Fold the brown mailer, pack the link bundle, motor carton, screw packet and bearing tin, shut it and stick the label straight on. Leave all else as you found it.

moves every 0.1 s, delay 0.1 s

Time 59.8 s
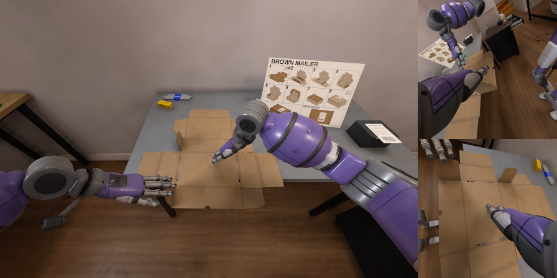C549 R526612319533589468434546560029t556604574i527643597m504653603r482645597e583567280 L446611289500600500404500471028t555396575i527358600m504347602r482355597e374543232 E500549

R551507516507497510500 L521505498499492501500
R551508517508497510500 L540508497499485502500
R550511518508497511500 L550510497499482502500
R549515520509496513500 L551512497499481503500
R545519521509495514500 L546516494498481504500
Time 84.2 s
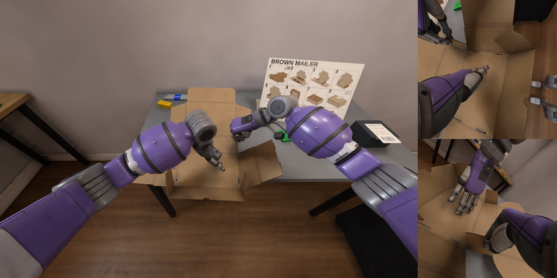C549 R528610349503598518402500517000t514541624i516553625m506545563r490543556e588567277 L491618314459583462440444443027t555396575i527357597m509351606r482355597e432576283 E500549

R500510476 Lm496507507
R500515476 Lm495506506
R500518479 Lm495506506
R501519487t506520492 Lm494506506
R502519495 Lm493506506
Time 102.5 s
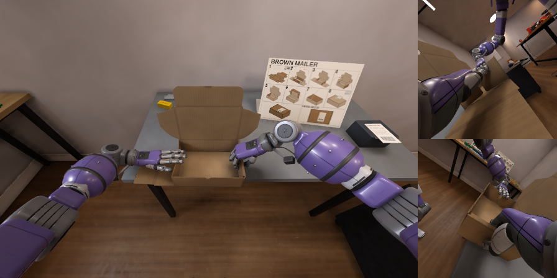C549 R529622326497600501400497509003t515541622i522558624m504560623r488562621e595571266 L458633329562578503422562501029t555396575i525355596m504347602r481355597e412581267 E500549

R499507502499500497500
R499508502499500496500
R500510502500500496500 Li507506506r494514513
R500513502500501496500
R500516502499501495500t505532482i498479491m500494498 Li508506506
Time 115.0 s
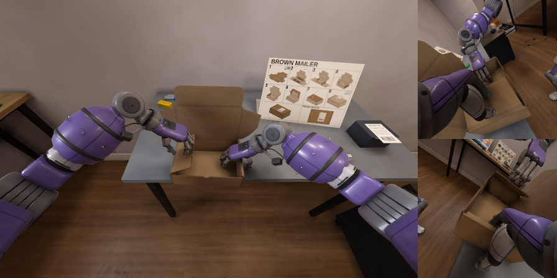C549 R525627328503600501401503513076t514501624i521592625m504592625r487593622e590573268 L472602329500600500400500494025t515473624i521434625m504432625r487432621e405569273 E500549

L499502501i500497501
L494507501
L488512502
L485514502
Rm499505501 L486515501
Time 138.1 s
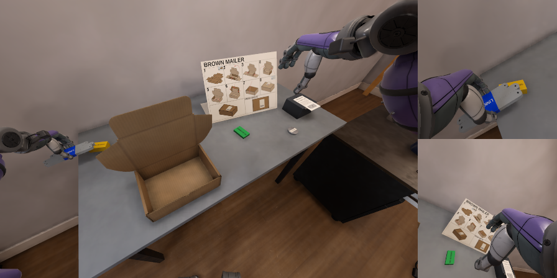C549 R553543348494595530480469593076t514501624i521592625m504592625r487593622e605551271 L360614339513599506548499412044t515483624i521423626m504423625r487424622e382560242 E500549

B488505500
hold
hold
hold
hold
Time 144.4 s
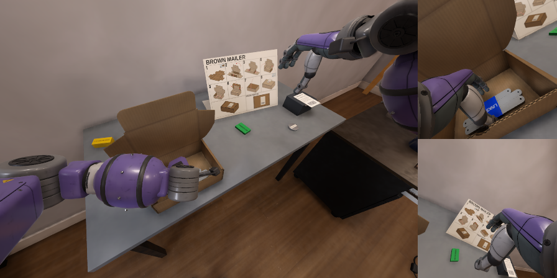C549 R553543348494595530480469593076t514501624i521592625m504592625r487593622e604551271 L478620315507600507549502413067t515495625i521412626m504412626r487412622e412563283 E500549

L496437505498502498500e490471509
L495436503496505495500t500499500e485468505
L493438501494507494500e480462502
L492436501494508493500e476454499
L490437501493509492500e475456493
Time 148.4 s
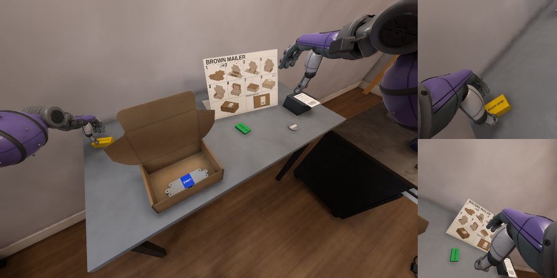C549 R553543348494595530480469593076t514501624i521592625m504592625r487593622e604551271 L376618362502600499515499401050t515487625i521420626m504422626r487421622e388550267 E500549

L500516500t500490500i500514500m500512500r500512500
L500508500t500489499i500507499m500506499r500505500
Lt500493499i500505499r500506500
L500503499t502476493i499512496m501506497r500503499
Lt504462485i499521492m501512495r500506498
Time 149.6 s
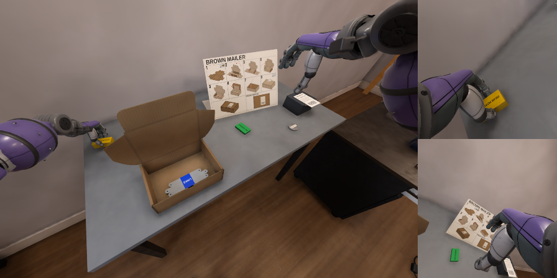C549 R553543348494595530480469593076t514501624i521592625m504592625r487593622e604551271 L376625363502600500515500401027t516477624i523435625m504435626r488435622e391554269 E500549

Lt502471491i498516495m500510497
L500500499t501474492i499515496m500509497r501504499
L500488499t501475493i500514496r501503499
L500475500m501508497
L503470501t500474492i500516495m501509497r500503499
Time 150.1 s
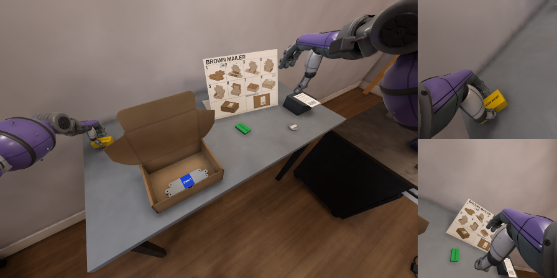C549 R553542348494595530480469593076t514501624i521592625m504592625r487593622e604551271 L376622362502600500516500401028t516478624i521434626m503435626r488436622e390553268 E500549

L507475500500501500500t501471491m501509496
L516484498500502500500t501469490i499518494m500510496r500504499
L523489497500503499500t501467489m500511496e494492494
L517495497i499519493
hold
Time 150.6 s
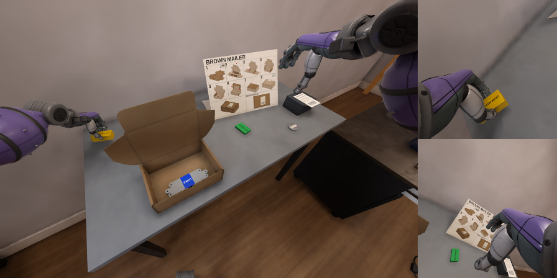C549 R553543348494595530480469593076t514501624i521592625m504592625r487593622e604551271 L383612362502600500513500401028t516478624i521434626m503435626r487436622e385548265 E500549

Lr500504499
L500500500
B500500501
Lt500468489i499518494m501510496r501504499 B500496508
L500500500 B499490521
B497484536
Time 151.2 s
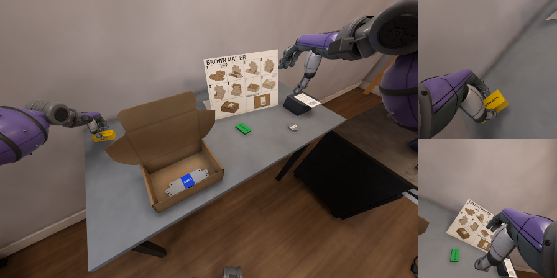C549 R553543348494595530480469593076t514501624i521592625m504592625r487593622e605551271 L384612362503600500513500401028t516478624i521435626m504435626r487436622e385548265 E500549

B496478549
B496472560
B496468568
B496467572
B496467573
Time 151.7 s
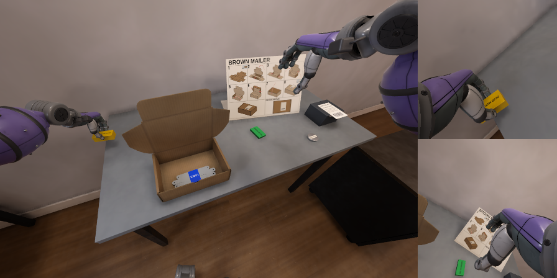C549 R553543348494595530480469593076t514501624i521592625m504592625r487593622e604551271 L384612362503600500513500401028t516478624i521435626m504435626r488436622e385548265 E500549

B496468571
B496470566
B496474558
B497479545
B498485532
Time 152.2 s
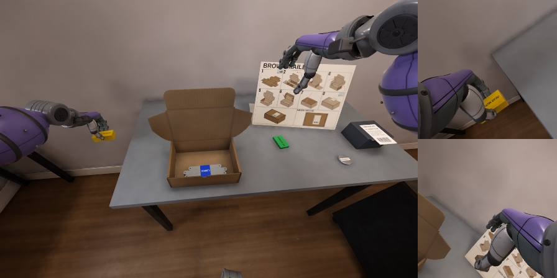C549 R553543348494595530480469593076t514501624i521592625m504592625r487593622e604551271 L384612362503600500513500401028t516478624i521435626m504435626r488436622e385548265 E500549

B499492518
hold
hold
hold
hold
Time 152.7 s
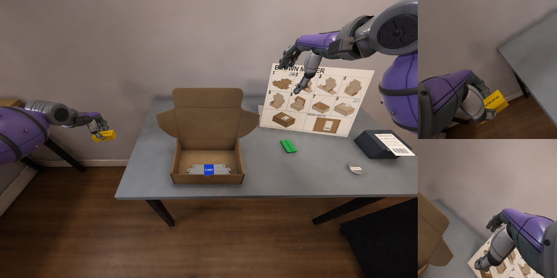C549 R553543348494595530480469593076t514501624i521592625m504592625r487593622e604551271 L384612362503600500513500401028t516478624i521435626m504435626r488436622e385548265 E500549

Li499517494r500505498
Lt500469489
hold
hold
L514496498500502500500t500467489
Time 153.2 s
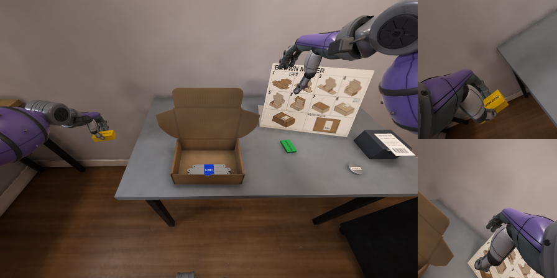C549 R553543348494595530480469593076t514501624i521592625m504592625r487593622e604551271 L384612362503600500513500401028t516478624i521435625m504435626r487436621e385548265 E500549

L529493495500504500500
L541492486500505500500
L548493477501505500500
L550495470501504500500
L553494467
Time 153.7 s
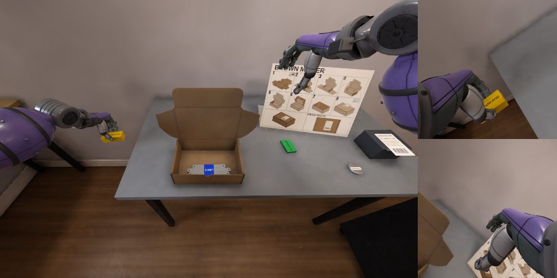C549 R553543348494595530480469593076t514501624i521592625m504592625r487593622e604551271 L399609356502600500507500400028t516478624i521435625m504435626r487436621e382546260 E500549

L555492468500502499500t499468489
L556490472500502499500
L557489477499502500500e504504507
L559488480e509507515
L561486484
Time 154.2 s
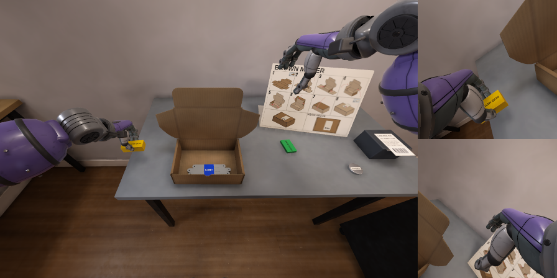C549 R553543348494595530480469593076t514501624i521592625m504592625r487593622e604551271 L428605341502600502503501400028t515478624i521435625m504435626r487436622e381547257 E500549

L561486488500501500500
L562486491
L562487494499501500500e534516537
L561491498e540514539
L557496502499501500500e542513535
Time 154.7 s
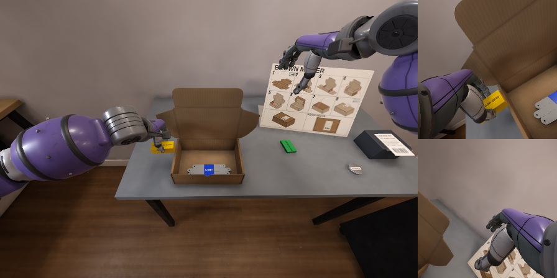C549 R553543348494595530480469593076t514501624i521592625m504592625r487593622e604551271 L460598334502600501501501400028t515478624i521435625m504435626r487436622e393555272 E500549

L544504504499501500500
L531510505
L517521504
L509529505
L503538505500501500500
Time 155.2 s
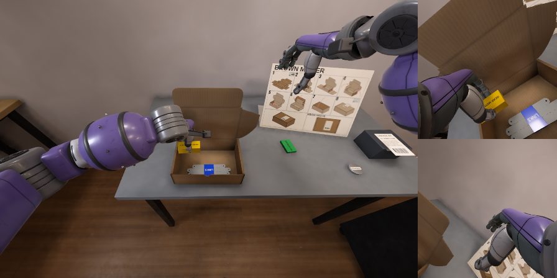C549 R553543348494595530480469593076t514501624i521592625m504592625r487593622e604551271 L481602336502600500500500400028t515478624i521435625m504435626r487436622e410562283 E500549

L501543505e504514493
L500538504e504511494
L500529503e504509495
L500519502e503507496
L499514501e502505498
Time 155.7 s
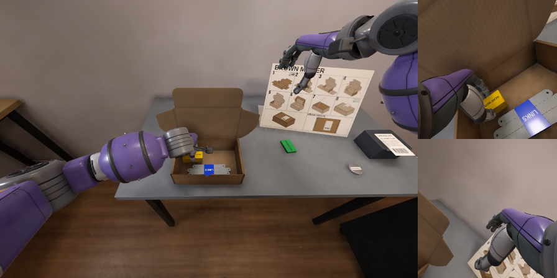C549 R553543348494595530480469593076t514501624i521592625m504592625r487593622e604551271 L482621338502600499500499400028t515478624i521435625m504435626r487436622e413569280 E500549

L500507501
hold
hold
L500501500
R500501500500502500500t501498500i500502500m500502500r500502500 Lt500475493i500513496m500508497r501504499
R502504501499510502500t501493500i500507500m500508500r500508500 Lt500491498i500504499m500503499r500501500
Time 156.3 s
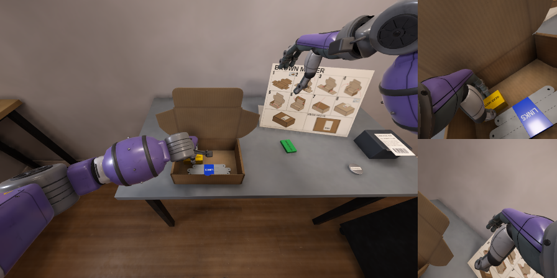C549 R553543348494595530480469593076t514501624i521592625m504592625r487593622e604551271 L482624339502600500500500400028t515478624i521435625m504435626r487436621e414570280 E500549

R505508503497518503500t500491500i500509500m500510500r500509500 L500500500t500501500i500499500m500499500r500499500
R509517505495525504500m500507500 Lt500501500i500499500m500499500r500499500
R514526507495528504500 L500499500t500501500i500498500m500498500r500498500
R518537508496530505500 L500498500t500501500i500498500m500497500r500497500
R522544508496530505500 L500495500t500504500i500494500m500492500r500493500
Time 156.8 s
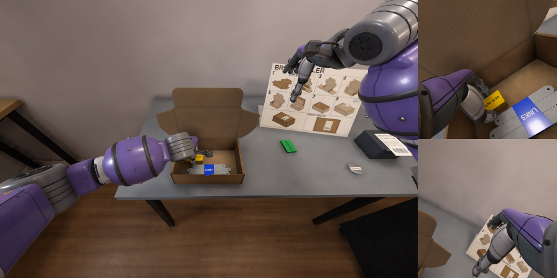C549 R557550350498597526514475596095t515492624i521602625m504602625r487602622e601554273 L482624339502600500500500400032t515481624i521433626m504434626r487434622e414570279 E500549

R524550509495530505500 L500484499t500505500i500493500m501489499r500491500
R526552510496529504500 L500470497t500501500m501490499
R528555510496530504500 L500455495m501493499
R530557510496530504500e488516499 L500447494t500498500e494479511
R531555511496529504500 L499453491501500500500m500502501
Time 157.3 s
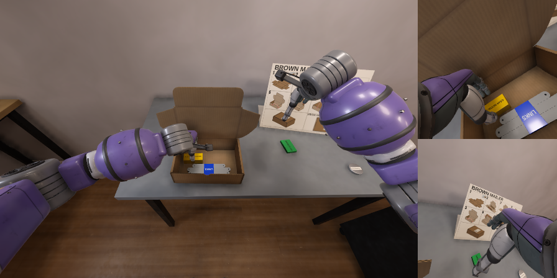C549 R571576355501598519565485575095t515492624i521602625m504602625r487602622e595564272 L482612337502600500500500400045t515484624i521425626m505421625r487424622e412566281 E500549

R531553512497529504500 L496465488503501500500t500499500m499504501
R529551511497530505500 L491475486507503500500
R526546510497529504500 L487480485509504500500
R519538508497524503500 L482480490509504500500
R512531505498518503500 L477475499508505500500
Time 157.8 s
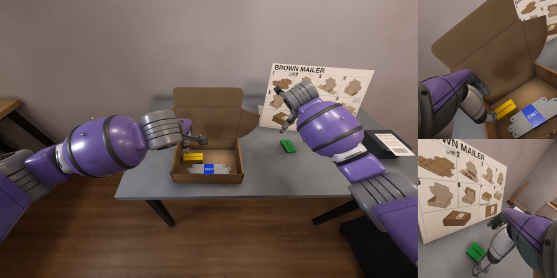C549 R585601360500599512593496536095t515492624i521602625m504602625r487602622e585571276 L480595332502600508497508400042t515482624i521425626m504424626r487424622e405560280 E500549

R505518502499510502500 L473466510507505500500e472475487
L471458518506505500500e474470489
L470453523504504500500e478469491
R500501500 L471453524502504500500
L472450525502504500500
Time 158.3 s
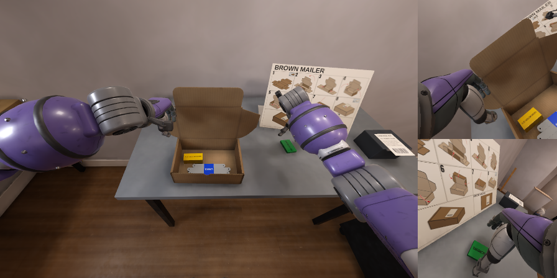C549 R589612361499600509599500515095t515492624i521602625m504602625r487602622e580571279 L465575338504598521488522403042t515482624i521425626m504424626r487424622e391548274 E500549

L472451523502503500500
L470449520503503499500
L470453515504503499500
L474465507505503500500
L480477501505503500500
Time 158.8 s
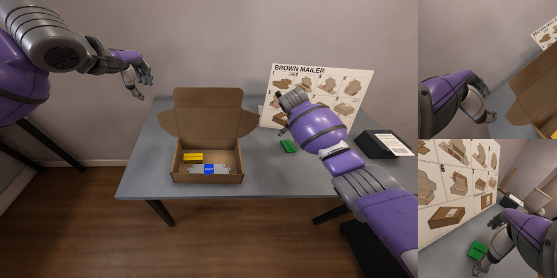C549 R589612362499600509599500515095t515492624i521602625m504602625r487602622e580571279 L450549349506596526482526405042t515482624i521425626m504424626r487424622e386536271 E500549

L491490498
L497497499501500500500
hold
hold
R501515500t500504500i500497500m500497500r500498500
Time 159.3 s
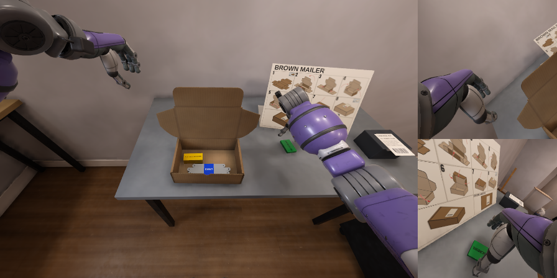C549 R589612362499600509599500515095t515492624i521602625m504602625r487602622e580571279 L444543349507595530479531407042t515482624i521425626m504424626r487424622e383533267 E500549

R501530500t500510500i500491500m500492500r500492500
R501534499t500513500i500488500m500488500r500489500
R501528500t500512500i500489500m500488500r500489500
R500522500t500513500i500489500m500488500r500489500e496502500
R500515500t500514500i500489500m500488500r500489500e498501501
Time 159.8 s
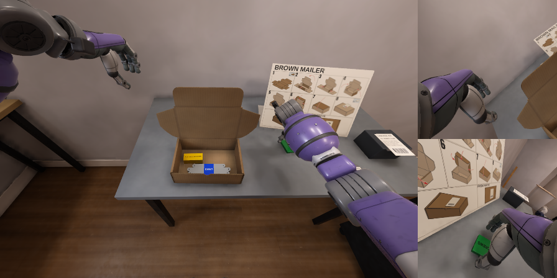C549 R590624361499600509599500515069t515505624i521589626m504590625r487591622e577574278 L445543349507595530479531407042t515482624i521425626m504424626r487424622e383533267 E500549

R501507499t500512500i500489500m500488500r500488500e499501500
R500503499t500510500i500488500m500488500r500488500e500501500
Rt500505500i500493500m500493500e500500501
R500500500500501500500t501513498i500493499m500498499 L500500500
Rt503531491i500486496m500495498r500496499
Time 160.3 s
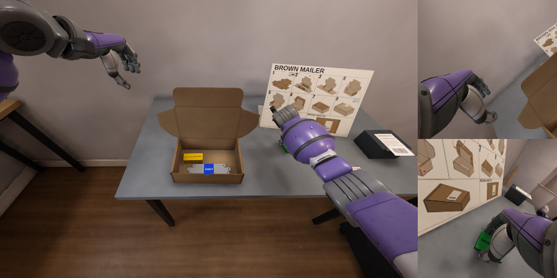C549 R590628361499600509599500515042t515518625i521575626m504575626r487574622e576574278 L445543349507595530479531407042t515482624i521425626m504424626r487424622e383533267 E500549

Rt504542483i499479493m500491496r500493498
Rt503540484i499478493
Rt503541483i499473492m500485496
Rt502540484i500472492
hold
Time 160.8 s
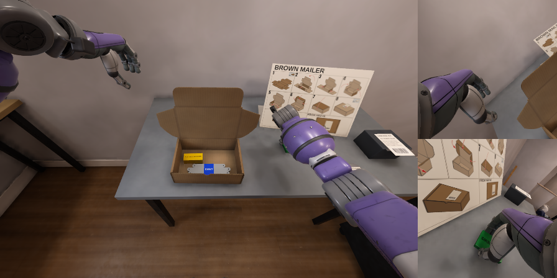C549 R590628361499600509599500514038t517522624i520575625m504575625r487573622e576574278 L445543349507595530479531407042t515482624i521425626m504424626r487424622e383533267 E500549

Rt501540484m501487496r501494499
Rt500539485i500475493
Rt500537486i500476494m501488497r501495499
Rt499536487i500477494m501489497
R500498500t499535488
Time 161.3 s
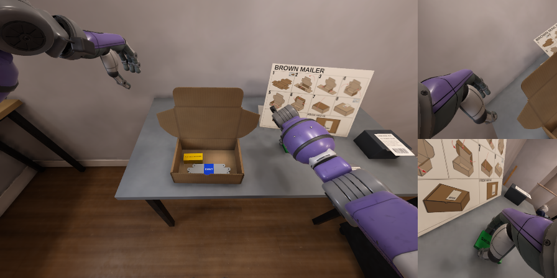C549 R589628361499600509599500514038t517521624i520575625m504574625r487573622e576574278 L445543349507595530479531407042t515482624i521425626m504424626r487424622e383533267 E500549

R500486500t499534488i500478494
R500474500500499500500i500478495r501495499
R498470499500497500500t499534489
R493474496501494502500t499533489i500479495
R482478490502490506500m500490497
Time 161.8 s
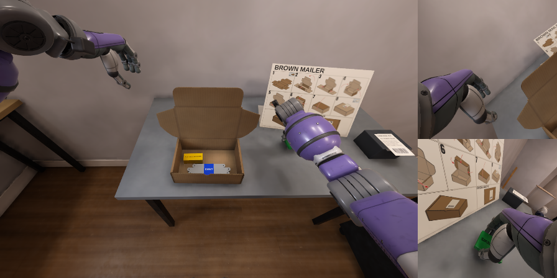C549 R589620361499600510599500516039t515520624i520574625m504574625r487574622e579573278 L445543349507595530479531407042t515482624i521425626m504424626r487424622e383533267 E500549

R471480482503485509500e520507478
R460483475504481509500t501532489i500481495r500495499e521510472
R454486470505478509500e518511470
R450489469504475507500e514509473
R448489470503473503500t502535488i500480495m501489497
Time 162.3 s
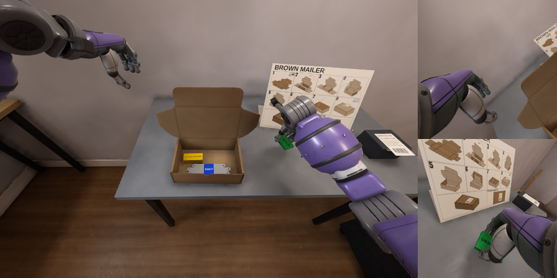C549 R572609351482597514589510544039t514520624i521574625m504574625r487574622e588577266 L445543349507595530479531407042t515482624i521425626m504424626r487424622e383533267 E500549

R446490471502472500500t502537488i500479495
R444489474501471498500
R443488478501472496500
R442488481501473495500e489501513
R441488484501474494500t502535488i499480495e483500519 Le499497498
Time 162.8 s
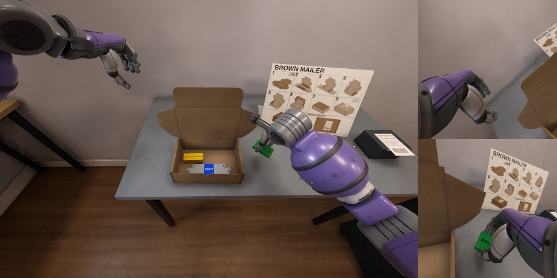C549 R543603337478597508557506582039t514520624i522573626m505574625r487574622e589580261 L445543349507595530479531407042t515482624i521425626m504424626r487424622e383533267 E500549

R440487487501475494500e476500523
R441490490501477494500e472500524
R444495491501478494500
R455503493500482496500
R469510495500487498500
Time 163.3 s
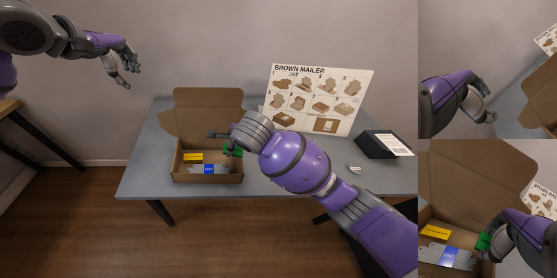C549 R513598330489599502517500599039t514520624i522573626m505574625r487574622e576580272 L445543349507595530479531407042t515482624i521425626m504424626r487424622e383533267 E500549

R481519496500491499500
R489527495500493500500
R496535495
R499541495t503535489i499481495m500490497e506510484
R500537495500500500500
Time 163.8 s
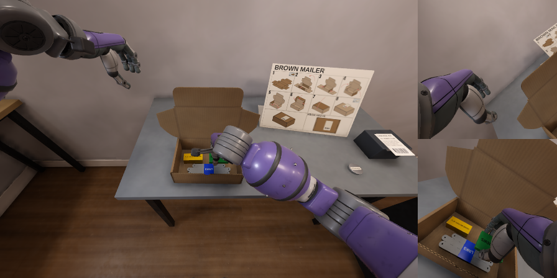C549 R503609327491600500500500600039t514520624i522573626m505574625r487574622e573583270 L445543349507595530479531407042t515482624i521425626m504424626r487424622e383532267 E500549

R500528496
R500520497
R500514498
R501508499
hold
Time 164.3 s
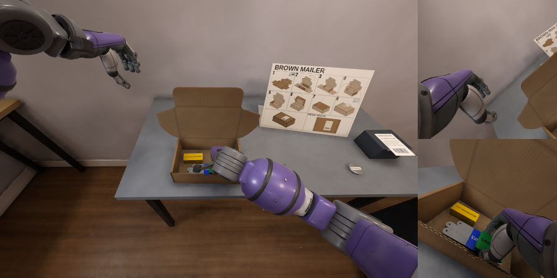C549 R503623325491600500500500600039t514520624i521574626m504574625r487574622e574587265 L445543349507595530479531407042t515482624i521425626m504424626r487424622e383532267 E500549

hold
R500500499
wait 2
Rt502518496i500490498m500495499r500497499
R500499500t499500500i500499500m500499500r500499500
Rt500499500i500501500m500501500r500501500
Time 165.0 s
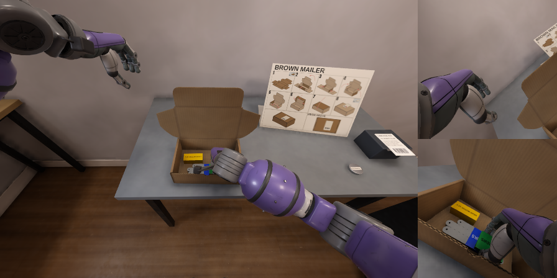C549 R503624325491600500500500600040t515519624i521574626m504574625r487574622e574587264 L445543349507595530479531407042t515482624i521425626m504424626r487424622e383532267 E500549

R500498500t500499500i500502500m500502500r500502500
R500498500t500499500i500502500m500503500r500503500
R500495501t500498500i500503500m500503500r500503500
R500485503t500492500i500507500m500508500r500508500
R499472505t500489500i500512500m500512500r500512500
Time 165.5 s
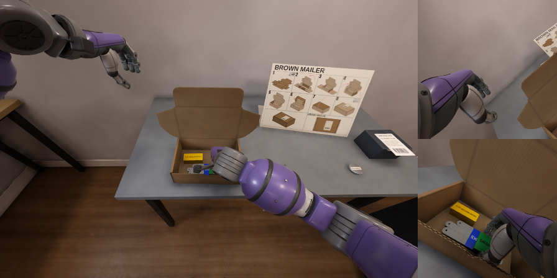C549 R503622325491600500500500600047t514516625i521578626m504578625r487578622e574587265 L445543349507595530479531407042t515482624i521425626m504424626r487424622e383532267 E500549

R500460506t501486500i500515500m500516500r500516500e499488517
R501455506t501485500i500516500m500517500r500517500e499486520
R507464505t501484499i500516499m500517500r501513500
R515478502m500510500r500510499
R530488500m500503499
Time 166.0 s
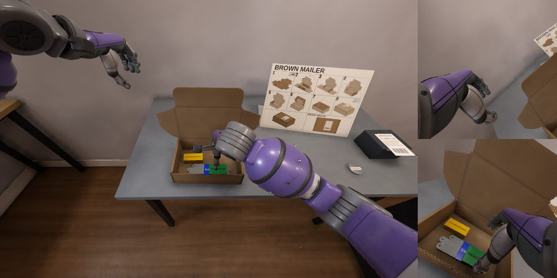C549 R505604328491600500500500600096t515492624i521603625m504604626r488601622e574581272 L445543349507595530479531407042t515482624i521425626m504424626r487424622e383532267 E500549

R544492500500499500500
R554497499r500501500
R560500498e550479472
R562502498499500500500
R562503498
